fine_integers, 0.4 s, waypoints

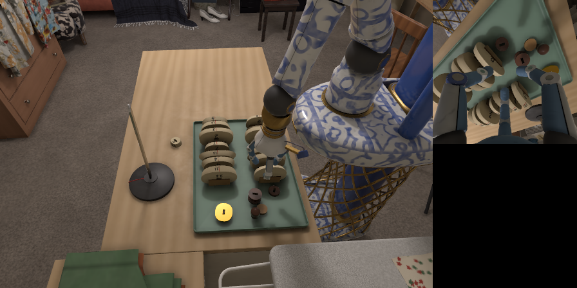R 346 180 123, 0 -1 -100, 93 36 0, 47, tips 0 -31 146, 27 15 146, -27 16 146. Base. Camera 524 681 803, -4 -66 -75, -100 7 0
34599,18015,12342,17682,25919,-66,4670,0,-3149,14620,2721,1536,14618,-2714,1560,14626,0,0,0

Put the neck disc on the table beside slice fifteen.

30898,20320,6796,15441,27397,-1,4647,0,-3155,14619,2726,1547,14613,-2693,1502,14630,25,12,0
